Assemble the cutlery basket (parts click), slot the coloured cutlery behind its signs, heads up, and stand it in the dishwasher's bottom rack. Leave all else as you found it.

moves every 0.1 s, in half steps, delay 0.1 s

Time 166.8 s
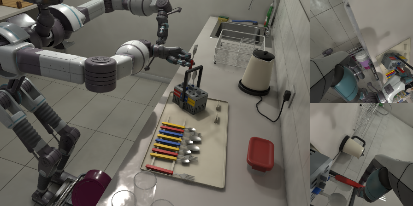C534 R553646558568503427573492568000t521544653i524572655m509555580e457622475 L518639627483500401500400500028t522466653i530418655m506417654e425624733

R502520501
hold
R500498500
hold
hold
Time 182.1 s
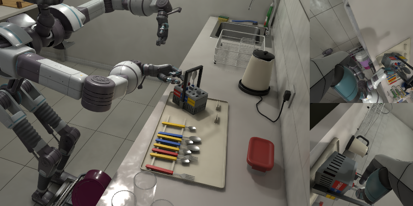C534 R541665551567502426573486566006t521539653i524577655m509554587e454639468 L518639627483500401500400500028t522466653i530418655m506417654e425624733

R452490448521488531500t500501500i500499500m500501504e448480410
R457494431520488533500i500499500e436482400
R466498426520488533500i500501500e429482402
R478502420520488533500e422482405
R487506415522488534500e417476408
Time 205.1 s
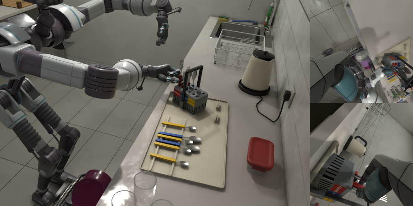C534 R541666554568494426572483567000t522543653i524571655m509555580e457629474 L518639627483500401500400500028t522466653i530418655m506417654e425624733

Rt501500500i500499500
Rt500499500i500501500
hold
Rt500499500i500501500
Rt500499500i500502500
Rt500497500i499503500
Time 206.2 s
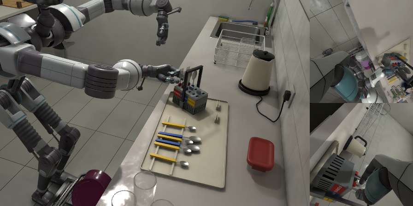C534 R541666554567494426572483567007t522539653i524577655m509555583e457629474 L518639627483500401500400500028t522466653i530418655m506417654e425624733

R481486518513498513500m500498506e498492496
R479474521518498519500e496490492
R482460517522500524500t500497500i499503500e494486485
R488450509524500528500m500501502e490480480
R497442500524500531500m500501502e489474479
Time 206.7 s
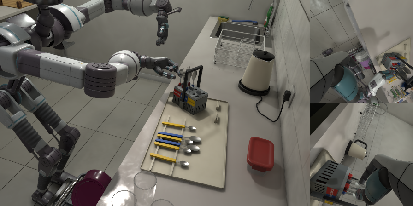C534 R536660558567516428574485566008t521537653i523578655m509553590e456627473 L518639627483500401500400500028t522466653i530418655m506417654e425624733

R500440497526500532500e487472475
R502446494524496531500m499501502
R508448493522492530500
R511456489520488530500
R514460485518482529500
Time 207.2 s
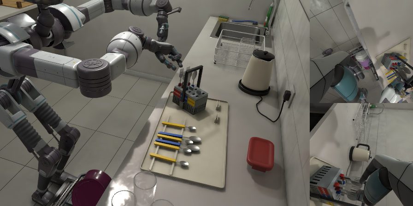C534 R537648557561549437575493566011t521536653i523580655m508554593e453621465 L518639627483500401500400500028t522466653i530418655m506417654e425624733

R516466482518476526500
R519472482516472522500
R520476480511468519500e470492454
R519482482508464516500
R519484482505462514500
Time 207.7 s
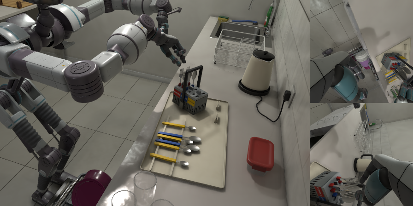C534 R541641554560568458558499582011t521536653i523580655m508554593e446618455 L518639627483500401500400500028t522466653i530418655m506417654e425624733

R519488482504462511500
R519488482504462508500
R518490483502462507500
R518492483501462506500
R517494485499460504500
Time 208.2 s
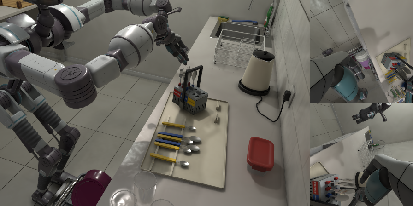C534 R546637551564574482527500596011t521536653i523580655m508554593e441619447 L518639627483500401500400500028t522466653i530418655m506417654e425624733

R515494484500460503500
R515494484500460503500
R515494484499462502500
R515496487499462502500e510518513
R515496487500462500500
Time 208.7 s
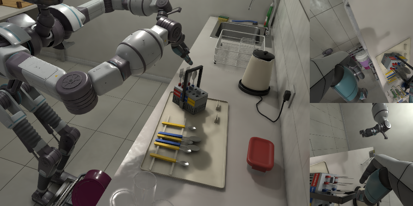C534 R549636548565576505491501600011t521536653i523580655m508554593e441626447 L518639627483500401500400500028t522466653i530418655m506417654e425624733

R514496485500460500500
R514496485498460499500
R515496487498462499500
R515496487498462499500
R514498488500462500500
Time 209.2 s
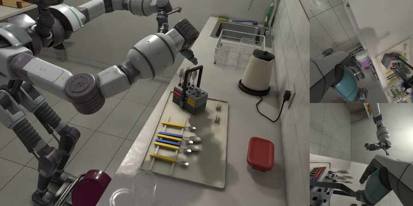C534 R552635545559576528456500590011t521536653i523580655m508554593e446630454 L518639627483500401500400500028t522466653i530418655m506417654e425624733

R513498490500466500500e525488542
R512498491497474500500
R508496493497484500500
hold
hold
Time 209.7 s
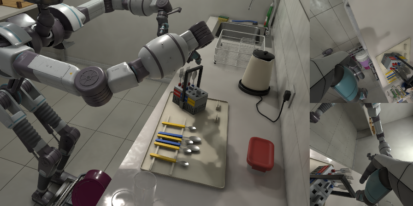C534 R554634543550576542436500577011t521536653i523580655m508554593e452629464 L518639627483500401500400500028t522466653i530418655m506417654e425624733

R498500499498500499500
hold
R500500500
R502504501
R503512500
R504522498
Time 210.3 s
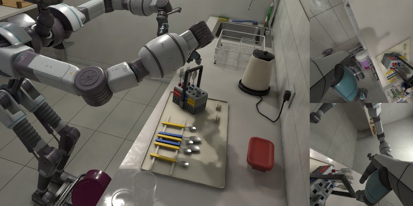C534 R554634543550576542436501576011t521536653i523580655m508554593e452629464 L518639627483500401500400500028t522466653i530418655m506417654e425624733

R505530496500502503500
R505534496
R504534498499500502500
R500530500
R499522502
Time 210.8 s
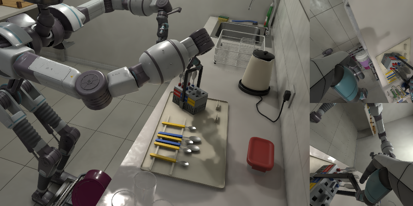C534 R556642543550577541436500577011t521536653i523580655m508554593e452633464 L518639627483500401500400500028t522466653i530418655m506417654e425624733

R500512500e496502495
hold
hold
R500500500
R500502500t500503500i501495500
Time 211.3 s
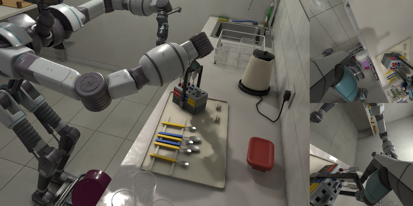C534 R555645543549577541436500577011t521536653i523580655m508554593e452634463 L518639627483500401500400500028t522466653i530418655m506417654e425624733

Rt500504500i501494500
Rt500504500i501493500
Rt500504500i501494500
Rt500504500i501494500
Rt500504500i500499499
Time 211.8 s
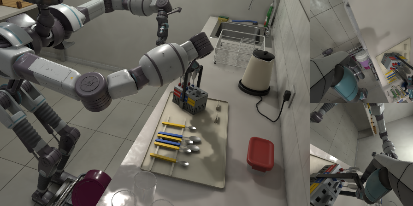C534 R555645543549577541436500577003t522541653i524574656m508554593e452634463 L518639627483500401500400500028t522466653i530418655m506417654e425624733

Rt499500500i500496499
Rt500507498i501489497m501500498
Rt501514495i503481494m501499496
Rt502519493i504477491
Ri504479492m500500496
Rt502519494i504478492m500500496
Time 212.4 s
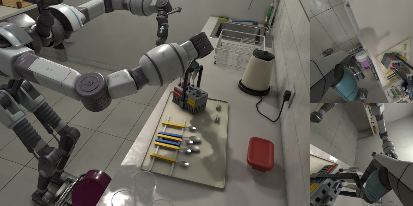C534 R555645543549577541436500577000t522542653i524571655m509554590e452634463 L518639627483500401500400500028t522466653i530418655m506417654e425624733

Rm500500496
Rm500500496
hold
R500500500m500500496
R498498503
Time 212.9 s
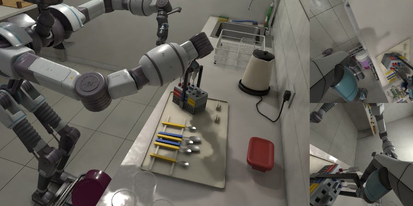C534 R555645543549577541436500577000t522543653i525571656m509554584e452634463 L518639627483500401500400500028t522466653i530418655m506417654e425624733

R492496507m500500496
R489492511
R487488513500502500500m500501498
R489482514500506500500
R493480510500516500500
